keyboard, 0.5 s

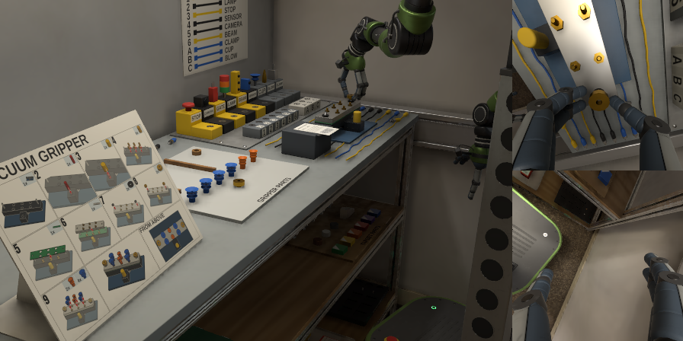R 703 719 1863, -14 87 48, -4 -49 87, 126, tips 0 -75 146, 12 74 147, -12 74 147. L 333 478 2028, 1 100 0, -59 1 81, 32, tips 0 25 145, 12 -24 147, -12 -24 147. Base. Camera 1440, 0 35 94, 100 -1 0

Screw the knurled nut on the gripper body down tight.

L> q60 x1
